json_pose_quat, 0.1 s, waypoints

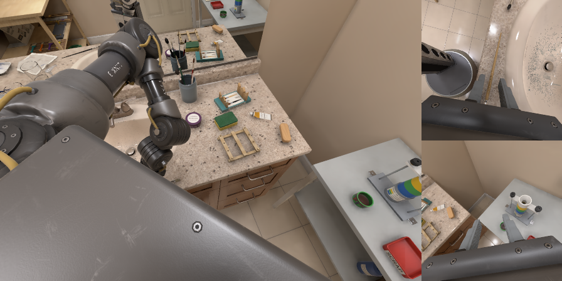R 511 -358 1178, 70 10 -70, 15 -99 0, 45. L 183 340 918, -28 25 -93, 66 75 0, 30. Base. Head 31 57. Camera 110 34 1548, 46 27 -84, 51 -86 0
{"right": {"position": [0.511, -0.358, 1.178], "rotation": [0.029, -0.921, -0.067, -0.383], "gripper": 0.045}, "left": {"position": [0.183, 0.340, 0.918], "rotation": [0.179, -0.349, -0.917, -0.069], "gripper": 0.030}, "base": [0.000, 0.000, 0.000], "head": [0.533, 1.003]}

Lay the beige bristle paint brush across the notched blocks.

{"right": {"position": [0.512, -0.357, 1.178], "rotation": [0.027, -0.920, -0.068, -0.385]}, "left": {"position": [0.179, 0.347, 0.881], "rotation": [0.178, -0.352, -0.916, -0.070]}, "head": [0.524, 1.000]}
